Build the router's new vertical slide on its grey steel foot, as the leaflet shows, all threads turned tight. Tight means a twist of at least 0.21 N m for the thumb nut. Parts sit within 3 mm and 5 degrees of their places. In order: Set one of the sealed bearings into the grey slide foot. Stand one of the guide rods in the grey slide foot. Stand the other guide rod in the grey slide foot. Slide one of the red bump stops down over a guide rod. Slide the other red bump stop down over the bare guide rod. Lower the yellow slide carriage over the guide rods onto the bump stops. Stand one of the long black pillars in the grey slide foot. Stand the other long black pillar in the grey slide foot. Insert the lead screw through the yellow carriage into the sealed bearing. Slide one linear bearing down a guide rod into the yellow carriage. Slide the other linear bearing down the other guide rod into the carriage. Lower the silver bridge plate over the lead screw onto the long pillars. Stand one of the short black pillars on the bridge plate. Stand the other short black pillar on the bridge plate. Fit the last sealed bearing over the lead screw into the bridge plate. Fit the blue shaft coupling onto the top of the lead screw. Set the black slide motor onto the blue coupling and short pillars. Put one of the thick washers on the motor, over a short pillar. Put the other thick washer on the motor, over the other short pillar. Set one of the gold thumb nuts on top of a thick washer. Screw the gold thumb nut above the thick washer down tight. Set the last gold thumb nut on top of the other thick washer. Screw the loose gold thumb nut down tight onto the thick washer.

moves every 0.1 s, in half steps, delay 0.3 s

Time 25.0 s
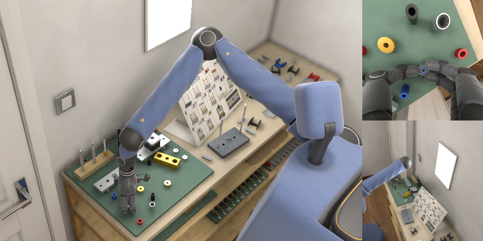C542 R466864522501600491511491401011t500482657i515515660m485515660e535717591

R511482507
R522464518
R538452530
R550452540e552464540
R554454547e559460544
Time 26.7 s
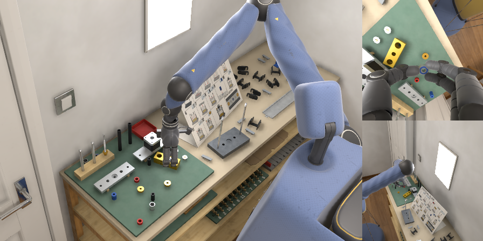C542 R506830557500600490511490401011t500482658i515515661m485515660e585689618

R571446562e609480518
R573450562e610484514
R574454565e609490512
R576460567e609496512
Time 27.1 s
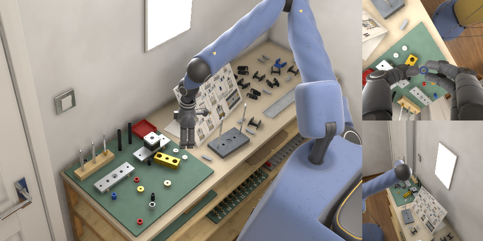C542 R521818571500600490511490401011t500482658i515515661m485515660e609683624

R576464567e607502509
R579472570e606508507
R579476570e607532519
R581482571e605554527
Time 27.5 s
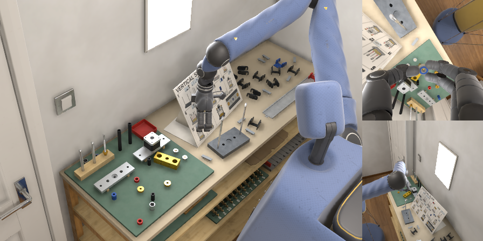C542 R537809585500599490511490401011t500482658i515515661m485515660e634680626

R580490572e598550519
R577494570t500513493i500487492m500487493e589538507
R569494559e578530502
R553496545e558524500
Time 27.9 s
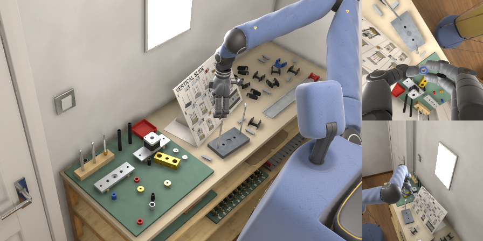C542 R555804601500599490511490401011t500482658i515515661m485515660e658687630

R536498530e535516499
R517498515e516508500
hold
hold
